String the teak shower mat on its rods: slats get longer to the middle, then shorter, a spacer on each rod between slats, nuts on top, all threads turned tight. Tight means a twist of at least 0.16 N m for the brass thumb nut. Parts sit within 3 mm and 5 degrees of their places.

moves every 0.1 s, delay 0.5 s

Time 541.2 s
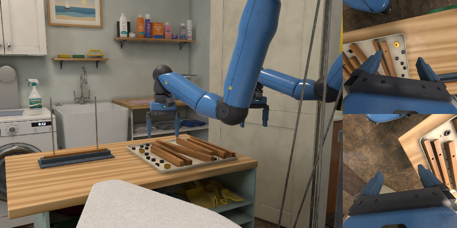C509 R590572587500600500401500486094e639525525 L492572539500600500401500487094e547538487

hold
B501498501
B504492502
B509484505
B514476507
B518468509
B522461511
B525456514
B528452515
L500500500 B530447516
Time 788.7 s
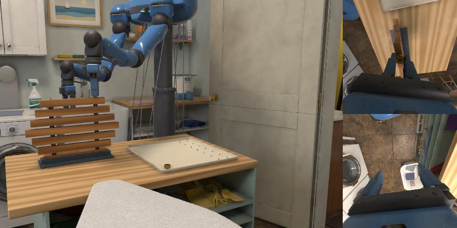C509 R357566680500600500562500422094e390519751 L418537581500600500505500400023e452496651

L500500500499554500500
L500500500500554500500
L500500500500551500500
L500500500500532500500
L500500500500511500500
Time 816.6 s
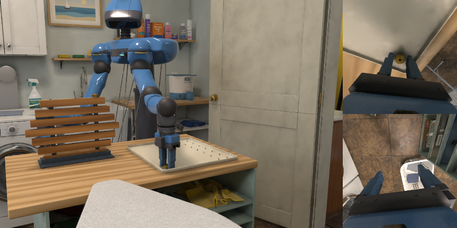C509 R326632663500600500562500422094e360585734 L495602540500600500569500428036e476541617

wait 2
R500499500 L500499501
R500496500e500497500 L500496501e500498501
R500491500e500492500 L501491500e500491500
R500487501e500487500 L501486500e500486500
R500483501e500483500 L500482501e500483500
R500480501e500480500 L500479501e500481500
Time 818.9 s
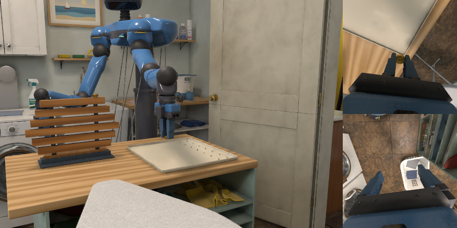C509 R326601663500600500562500422094e360558734 L496572540500600500569500428023e476513617

R500479500e500479500 L500479500e500479500
R500480500e500480500 L500480500e500479500
R500480500e500480500 L500479500e500480500
R500479500e500480500 L500479500e500480500
R500480501e500480500 L500480501e500481500
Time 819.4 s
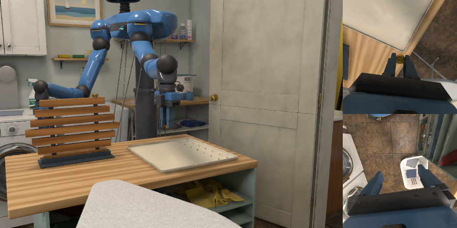C509 R326591663500600500562500422094e360547734 L496561540500600500569500428023e476503617

R500480501e500480500 L500480501e500480500
R500480500e500480500 L500480500e500479500
R500480500e500480500 L500479500e500480500
R500480500e500480500 L500479500e500481500
R500480501e500480500 L500480501e500481500
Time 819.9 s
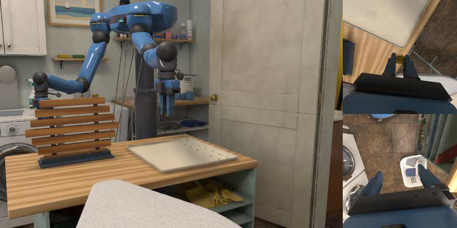C509 R326579662500600500562500422094e360535734 L496550540500600500569500428023e476491617

R500483501e500480501 L500483501e500480500
R500487500e500481501 L500487500e500480500
R500491500e500487500 L500491500e500486500
L500495500
hold
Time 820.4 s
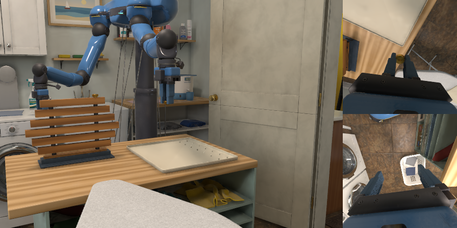C509 R326568663500600500562500422094e360524734 L496539540500600500569500428023e476480617

R500499500
L500498500
hold
hold
L490499502500497500500
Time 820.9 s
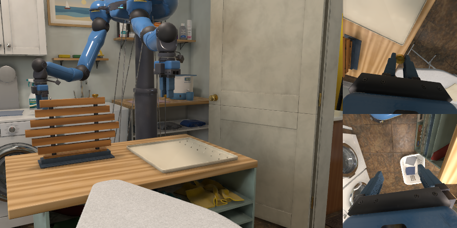C509 R326563663500600500562500422094e360517734 L496534540500600500569500428023e476472617

L476498504500493500500
L462498506500489500500
L452498508500486500500
L446498509500484500500
L446497508500484500500
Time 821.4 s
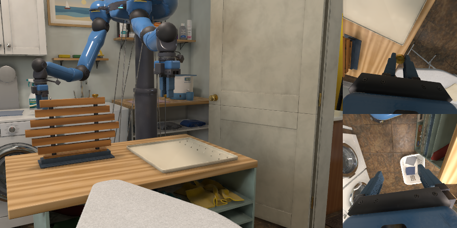C509 R326563663500600500562500422094e360517734 L495534540500600500570500428023e476472617

L446497508501484501500
L447498509501483501500
L447498509500483500500
L446498508500483500500
L446498508500482501500
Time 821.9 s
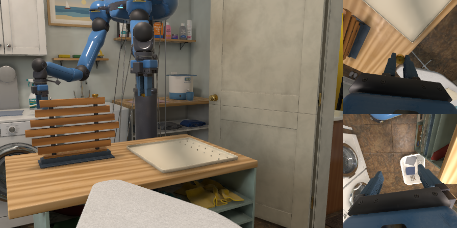C509 R326563662500600500562500422094e360517734 L471533543501600499585499447023e464487622

L447498508500482501500
L447497508500484500500
L446496508500485500500
L447496509500485501500
L447496509500486501500
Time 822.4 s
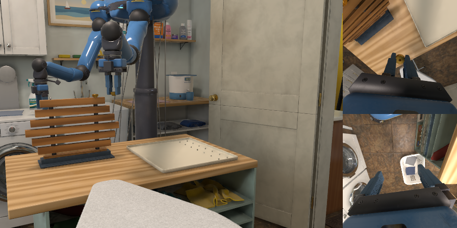C509 R326563663500600500562500422094e360517734 L441532548500600500597500477023e449492625

L447496508500487500500
L447496507500487500500
L449497508500488501500
L452497507500489501500
L464500505500491500500
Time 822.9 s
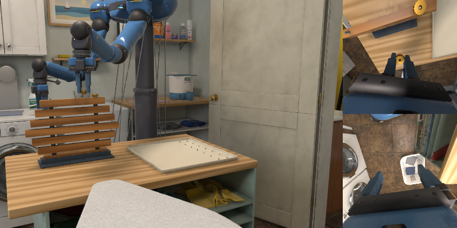C509 R326563663500600500562500422094e360517734 L412531552500600500600500508023e435491627

L477503504500494500500
L490505502
L497504500
L500503500
hold
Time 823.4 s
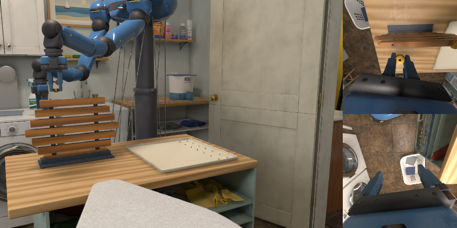C509 R326563663500600500562500422094e360517734 L384529556500600500595500530023e420483627

hold
L499501503
L499502506
L498503507
L498504505
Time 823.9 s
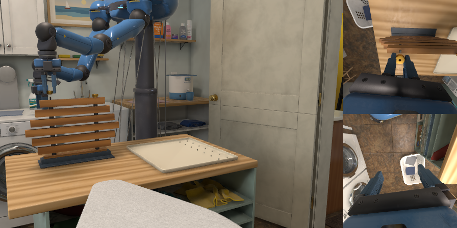C509 R326563662500600500562500422094e360517734 L380532556500600500594500534023e416479627

L499506503
L500506501
L501506500
L501506500
hold
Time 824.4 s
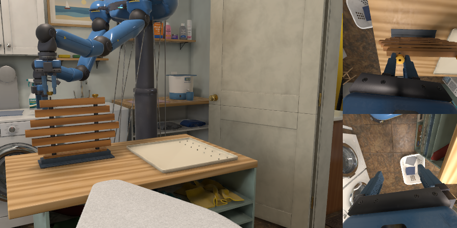C509 R326563663500600500562500422094e360517734 L379533559500600500594500533023e416482628

L500501501
hold
hold
hold
hold
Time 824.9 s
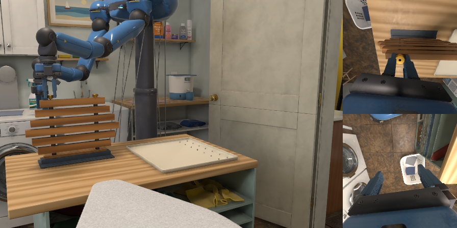C509 R326563663500600500562500422094e360517734 L379536559500600500594500533023e416483629

L500501500500523500500
L500501500500546500500
L500501501500554500500
L500501501500555500500
L501501500500556500500
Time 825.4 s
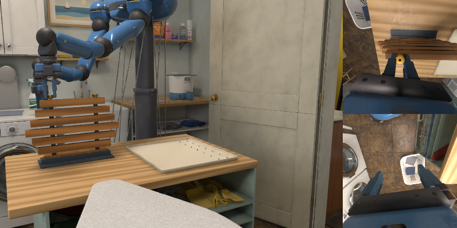C509 R326563663500600500562500422094e360517734 L379536559500600500594500533023e416483629

L501500500500556500500
L501500501500555500500
L501500501500555500500
L501500501500555500500
L501500501500555500500
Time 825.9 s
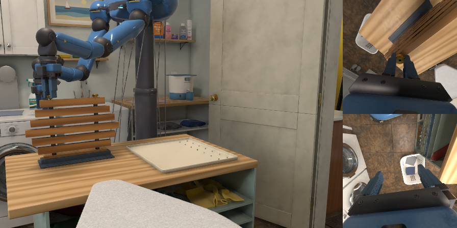C509 R326563663500600500562500422094e360517734 L379536559500600500587500451023e416484629

L501500500500555500500
L501500500500555500500
L501500500500555500500
L501500501500554500500
L501500501500554500500
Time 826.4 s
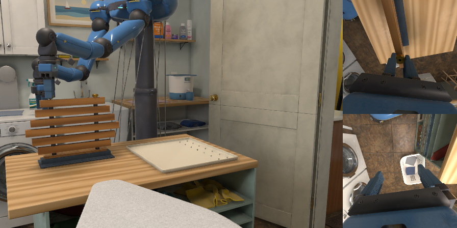C509 R326563663500600500562500422094e360517734 L379536559500600500500500400023e416484629

L500500500500555500500
L500500500500555500500
L500500500500551500500
L500500500500532500500
hold
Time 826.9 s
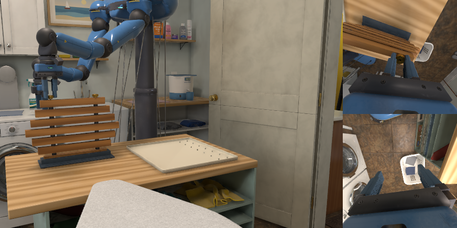C509 R326563663500600500562500422094e360517734 L379536559500600500414500449023e417484629

L500500500500502500500
hold
hold
L500500500500500500510
L500500500500500500509
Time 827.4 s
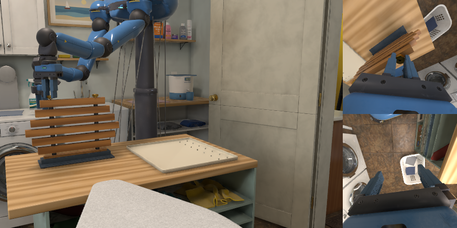C509 R326563663500600500562500422094e360517734 L379537559500600500404500527023e416484629

hold
hold
L500500501500496500500
L500499501500476500500
L500499500500456500500
L501499500500447500500
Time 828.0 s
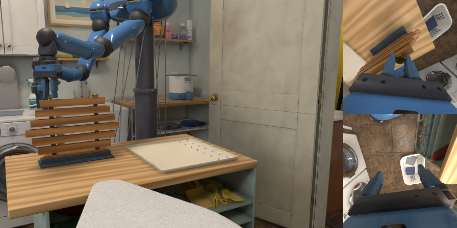C509 R326563663500600500562500422094e360517734 L379537559500600500404500528032e416484629

L501500500500446500500
L500500500500446500500
L500499500500445500500
L500499501500445500500
L500500501500446500500
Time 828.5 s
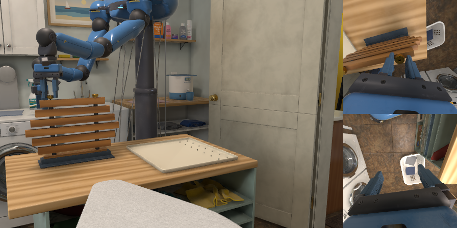C509 R326563663500600500562500422094e360517734 L379537559500600500402500483032e416484629

L500500501500445500500
L500499500500445500500
L500500500500445500500
L500500500500445500500
L501500500500446500500
